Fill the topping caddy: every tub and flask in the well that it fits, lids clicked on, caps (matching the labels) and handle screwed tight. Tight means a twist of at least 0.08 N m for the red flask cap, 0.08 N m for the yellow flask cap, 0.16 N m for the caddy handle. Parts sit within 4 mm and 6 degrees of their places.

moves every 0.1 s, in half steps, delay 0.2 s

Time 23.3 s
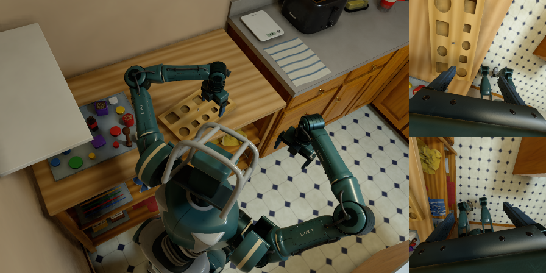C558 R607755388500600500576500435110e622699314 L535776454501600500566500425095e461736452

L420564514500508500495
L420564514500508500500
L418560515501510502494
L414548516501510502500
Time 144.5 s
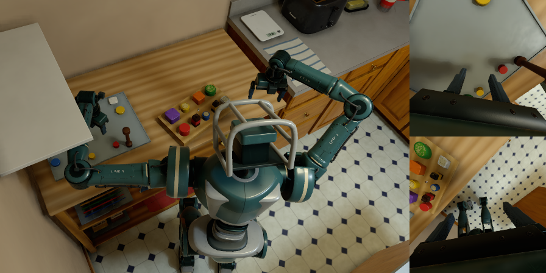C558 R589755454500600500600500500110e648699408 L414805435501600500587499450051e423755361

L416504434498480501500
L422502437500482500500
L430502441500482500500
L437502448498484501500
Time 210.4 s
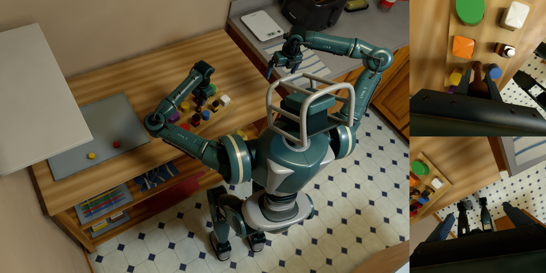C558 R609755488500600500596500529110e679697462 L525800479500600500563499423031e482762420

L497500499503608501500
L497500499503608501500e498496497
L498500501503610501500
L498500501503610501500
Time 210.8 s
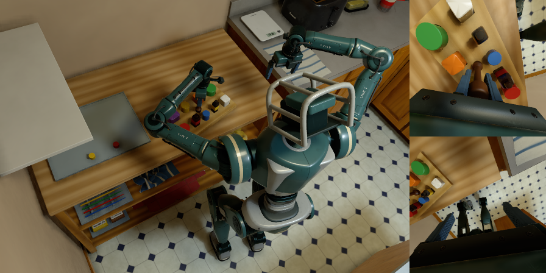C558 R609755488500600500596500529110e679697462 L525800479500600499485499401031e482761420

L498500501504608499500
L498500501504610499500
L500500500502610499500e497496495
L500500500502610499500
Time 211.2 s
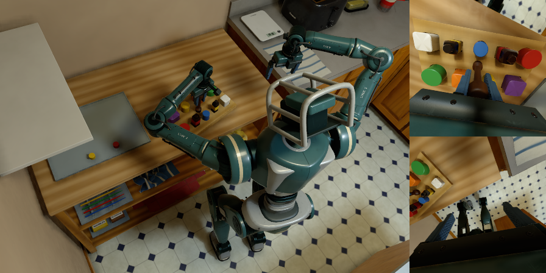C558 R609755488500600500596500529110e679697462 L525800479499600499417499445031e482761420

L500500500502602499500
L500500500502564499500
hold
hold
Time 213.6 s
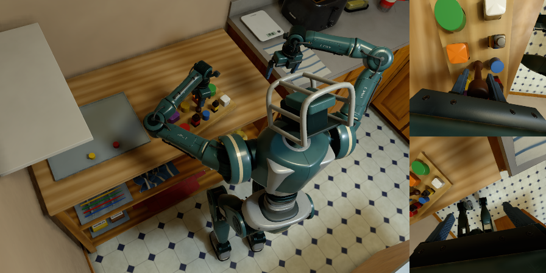C558 R609755488500600500596500530110e679697462 L525800479500600500551500414041e481761420

L500498500500390500500
L500498500500390500500
L500502500499392498500
L500500500499390498500
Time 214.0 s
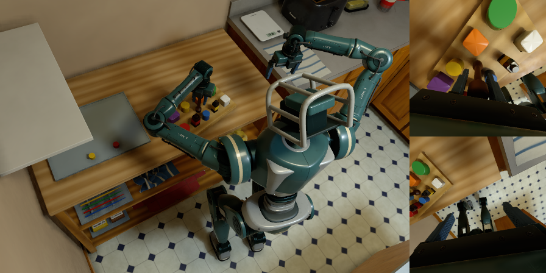C558 R609755488500600500596500529110e679698462 L525800479500600500598500481041e481760420

L500500500499390498500
L500500500500392500500
L500500500500390500500
L500500500499390498500
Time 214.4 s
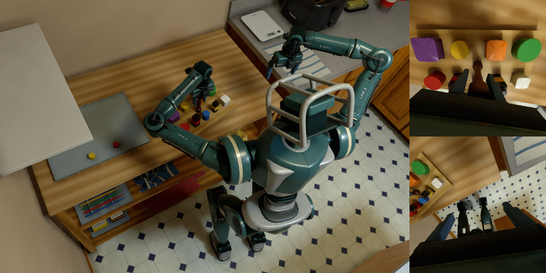C558 R609755488500600500596500529110e679698462 L525800479500600500580500560041e481761420

L500500500499390498500
L500500500499390498500
L500500500500392500500e500498500
L500500500500416500500
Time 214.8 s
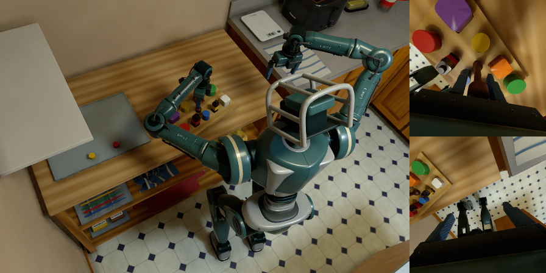C558 R609755488500600500596500529110e679698462 L525800479500600500520500598041e482762420

L500500500500460500500
L500500500500490500500
hold
L500500500500500500460
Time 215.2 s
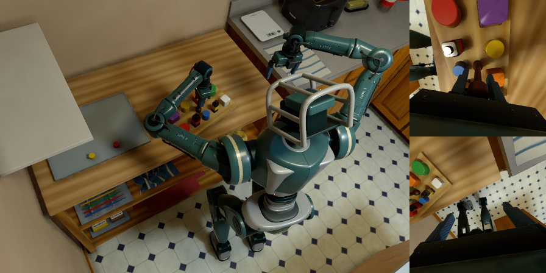C558 R609755488500600500596500529110e679698462 L525800479500600500462500592041e482762420

L500502500
hold
hold
hold
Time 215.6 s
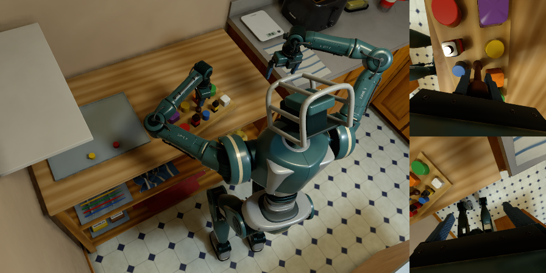C558 R609755488500600500596500529110e679698462 L525800479500600500461500592031e482762420

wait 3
L500502500500548500500
L500502500500594500500
L500502500500608500500e499496498
L500502500501608502500
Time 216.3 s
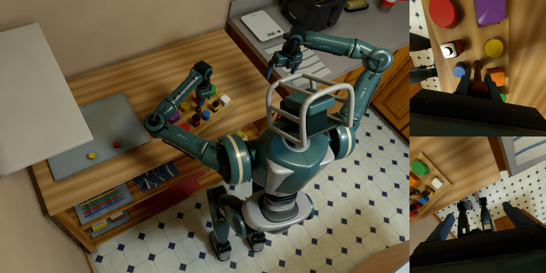C558 R609755488500600500596500529110e679698462 L525800479500600500475500597031e482762420

L500502500501610502500
L500502500501610502500
L500502500503610501500
L499502498503610501500e499496498
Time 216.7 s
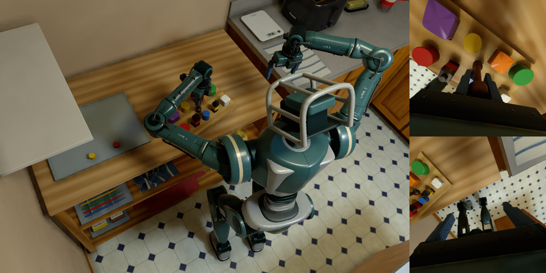C558 R609755488500600500596500529110e679697462 L525800479500600499554500584031e482762420

L501502497500610500500
L499502498500610500500
L499502498501610502500
L499500498503610501500e498494497
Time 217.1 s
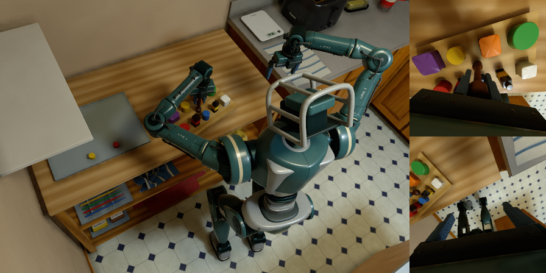C558 R609755488500600500596500529110e679698462 L525800479500600500599500516031e482762420

L499500498503610501500
L499500498501608502500
L499500498501610502500
L499500498503610501500
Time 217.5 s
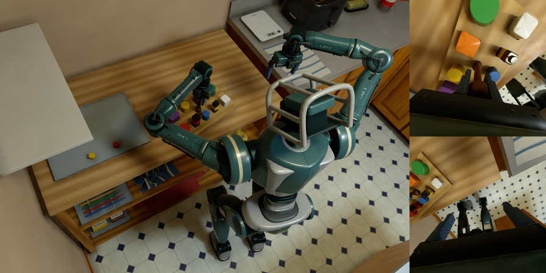C558 R609755488500600500596500529110e679698462 L525800479500600500578499437031e481761420

L497500499503610501500e498494497
L497500499503610501500
L497500499503608501500
L498500501503608501500
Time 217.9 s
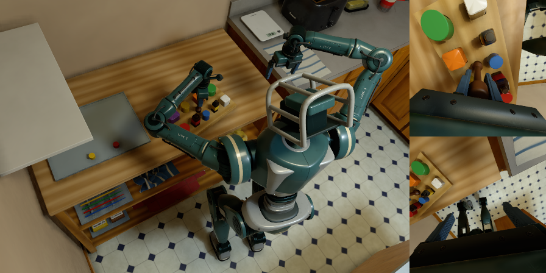C558 R609755488500600500596500529110e679698462 L525800479500600499506499400031e482761420

L498500501504610499500
L498500501504610499500e495492493
L498500501504610499500
L500500500502610499500
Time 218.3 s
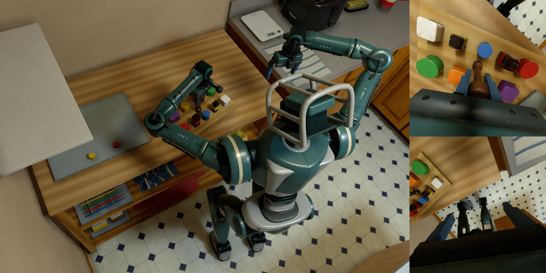C558 R609755488500600500596500529110e679698462 L525800479499600499430499428031e482761421

L500500500502610499500
L500500500502602499500
L500500500502564499500
hold
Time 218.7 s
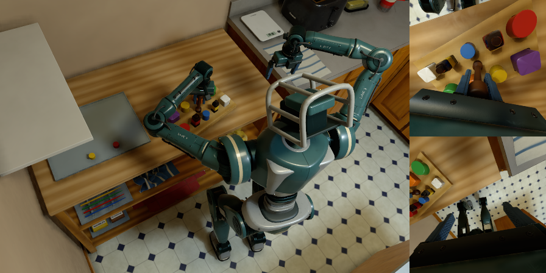C558 R609755488500600500596500529110e679698462 L525800479499600500400499494031e481760420

hold
L500500500499500498500
hold
hold
L500500500499500498510
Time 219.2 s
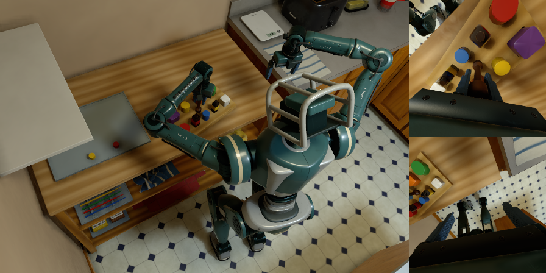C558 R609755488500600500596500529110e679698462 L525800479500600500405500532031e481761420

hold
hold
L502500499500500500500
L500500500500492500500
L500500500500456500500
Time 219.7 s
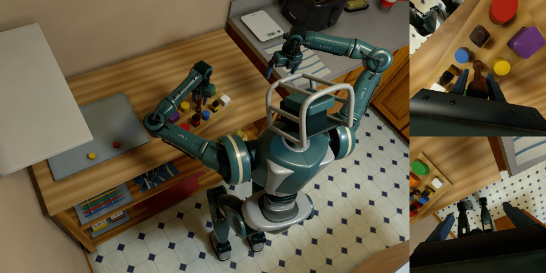C558 R609755488500600500596500529110e679698462 L525800479500600500405500532041e481761420

L500500500500418500500
L500500500499402498500e499498498
L500500500499398498500
L500500500500396500500
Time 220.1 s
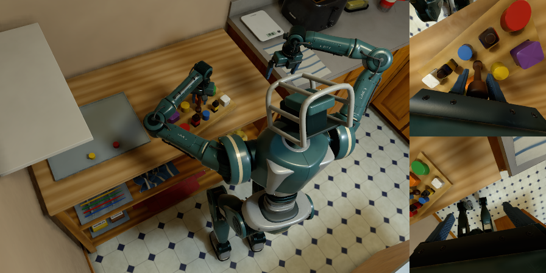C558 R609755488500600500596500529110e679698462 L525800479500600500400500500041e481761420

L500500500500398500500
L500500500499398498500e500498500
L500500500499396498500
L500500500499396498500
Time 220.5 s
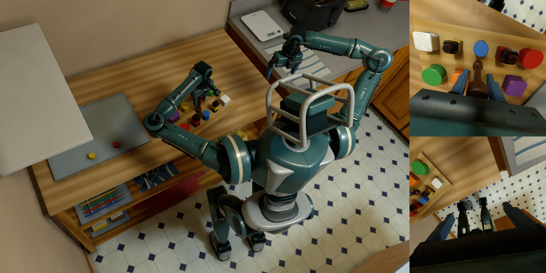C558 R609755488500600500596500529110e679698462 L525801479500600500423500437041e481761420

L500500500499398498500
L500500500498398501500e502498503
L500500500498398501500
L500500500499398498500
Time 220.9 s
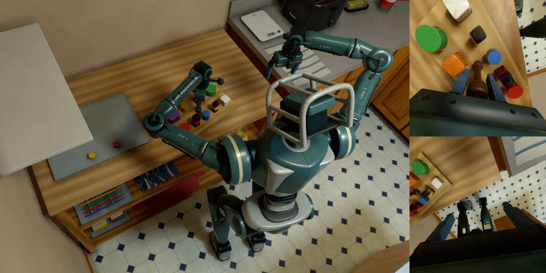C558 R609755488500600500596500529110e679697462 L525800479501600500500500400041e481762420

L500500500499396498500
L500500500500396500500e501498502
L500500500500398500500
L500500500499398498500
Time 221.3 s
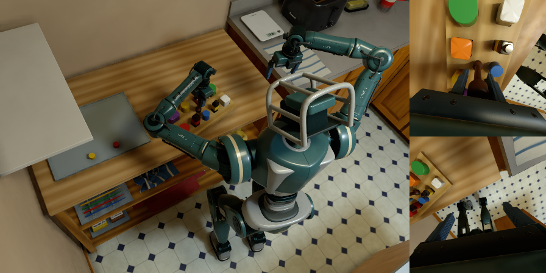C558 R609755488500600500596500529110e679697462 L525800479500600500563500422041e482762420

L500500500499398498500e501500502
L500500500499398498500
L500500500500396500500
L500500500500396500500e501500502
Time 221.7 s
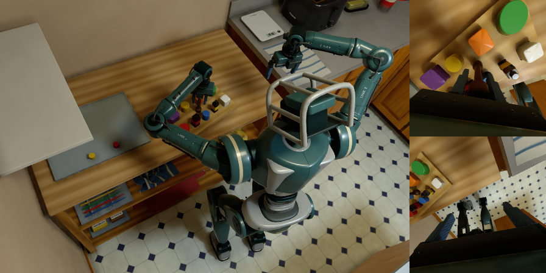C558 R609755488500600500596500529110e679697462 L525800479500600500600500500041e482762420

L500500500499398498500
L500500500499398498500
L500500500500404500500e501498502
L500500500500440500500
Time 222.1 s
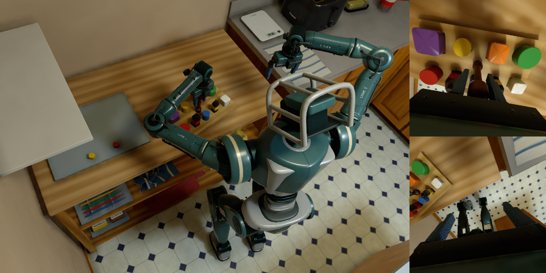C558 R609755488500600500596500529110e679697462 L525800479500600500578500563041e482762420

hold
L500500500
L500500500500500500460
hold
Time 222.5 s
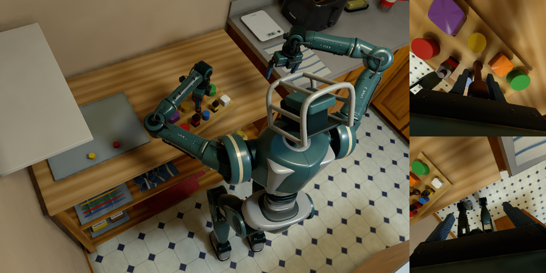C558 R609755488500600500596500529110e679697462 L525801479500600500532500595041e482762420

hold
hold
hold
hold
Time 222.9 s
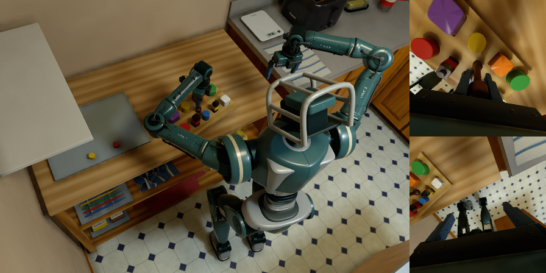C558 R609755488500600500596500529110e680697462 L525800479500600500532500595031e482762420

L500500500500544500500
L500500500500586500500
L500500500500600500500
L499500498501600502500
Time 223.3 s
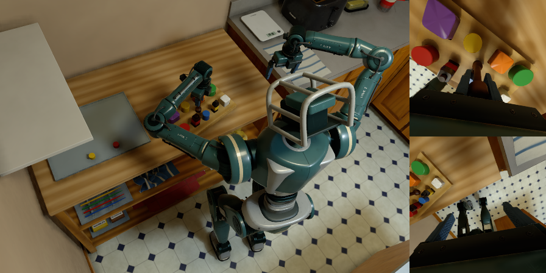C558 R609755488500600500596500529110e680697462 L525801479500600500552500585031e482762420

L499500498501600502500
L499500498501600502500e499494498
L499500498501600502500
L499500498501602502500
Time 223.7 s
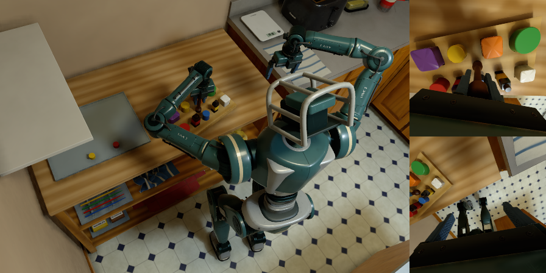C558 R609755488500600500596500529110e680697462 L525801479500600500594500534031e482762420

L499500498501602502500
L499500498501600502500
L499500498503600501500e498494497
L499500498503602501500
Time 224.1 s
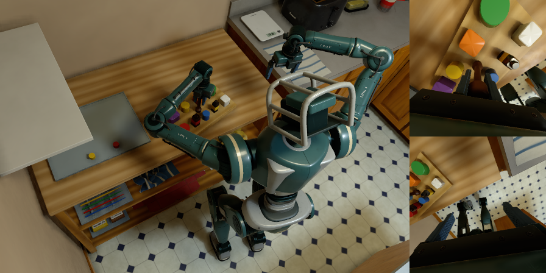C558 R609755488500600500596500529110e680696462 L525801479500600499587499451031e482762420

L499500498503602501500
L497500499503600501500
L497500499503600501500
L498500501503600501500e498496497
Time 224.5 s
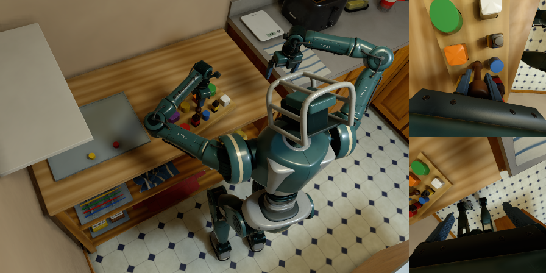C558 R609755488500600500596500529110e680696462 L525801479500600499528499404031e482761420

L498500501503602501500
L498500501504602499500
L498500501504600499500
L498500501504594499500
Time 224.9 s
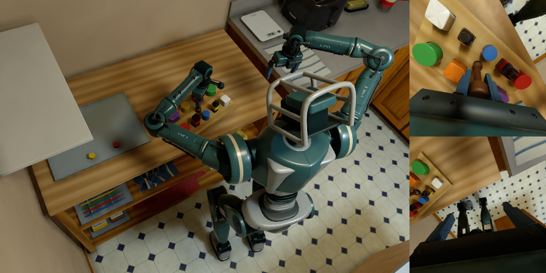C558 R609755488500600500596500530110e680696462 L525801479500600498453498412031e482761420

L500500500502562499500
hold
L501500497
hold
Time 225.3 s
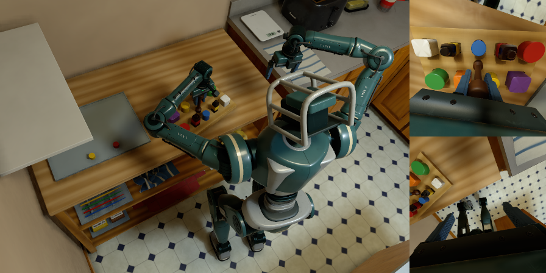C558 R609755488500600500596500529110e680696462 L525801479500600500415500447031e482761420

L501500497500504500510
hold
hold
hold
hold
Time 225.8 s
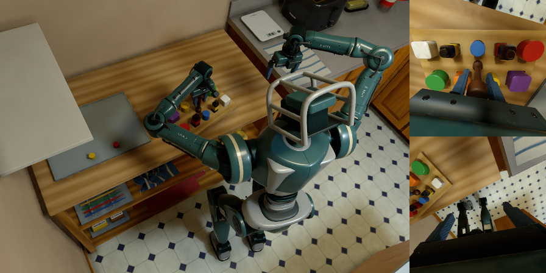C558 R609755488500600500596500529110e680696462 L525801479500600500414500449041e482761420

hold
Le495482496
Le495470496
Re498500501 Le497468495
Re501498502 Le497466495
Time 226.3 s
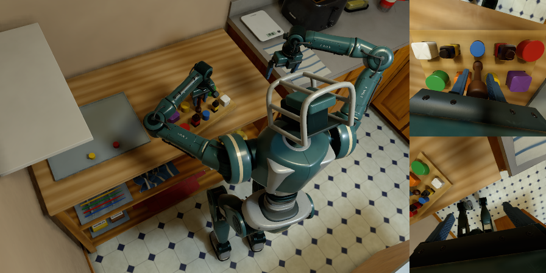C558 R609755488500600500596500529110e680697462 L525801479500600500414500449041e481759420

hold
hold
hold
Re499512496 L500470500e502498503
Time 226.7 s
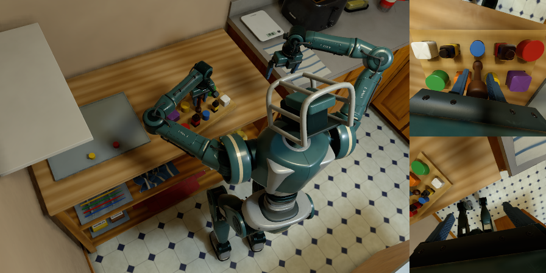C558 R609755488500600500596500530110e680697462 L525801479500600500414500449041e481754419

L500436500
L500410500
L496400498500498500500
L480424489500488500500e499450484
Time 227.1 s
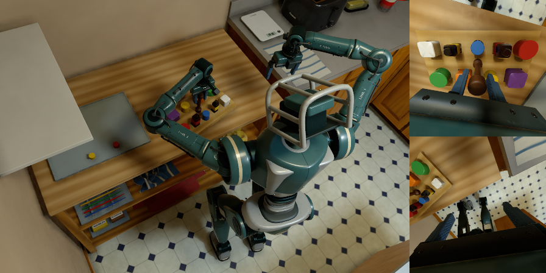C558 R609755488500600500596500529110e679699461 L525794479500600500414500449041e481752420

L466456482500476500500e487464468
L461480479499468498500e484488467
L464496479499464498500e484498467
L464504479500464500500
